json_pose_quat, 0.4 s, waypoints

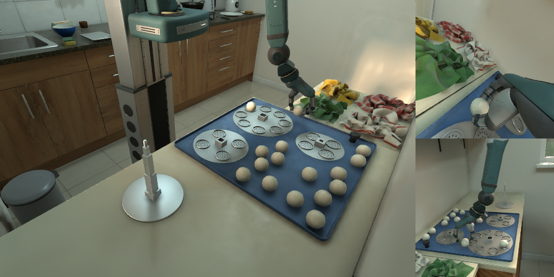R 600 121 58, 0 11 -99, 100 4 1, 33, tips 15 20 124, 21 69 126, 4 67 125. Base. Camera 701 -770 494, -40 70 -59, 85 52 3
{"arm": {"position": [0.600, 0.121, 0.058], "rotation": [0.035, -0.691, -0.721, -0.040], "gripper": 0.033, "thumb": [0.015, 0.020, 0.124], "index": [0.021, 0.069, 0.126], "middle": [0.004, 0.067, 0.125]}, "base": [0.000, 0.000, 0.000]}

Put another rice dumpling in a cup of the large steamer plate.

{"arm": {"position": [0.504, 0.131, 0.065], "rotation": [0.041, -0.668, -0.742, -0.036], "gripper": 0.018, "thumb": [0.015, 0.024, 0.124], "index": [0.021, 0.068, 0.125], "middle": [0.004, 0.064, 0.125]}}
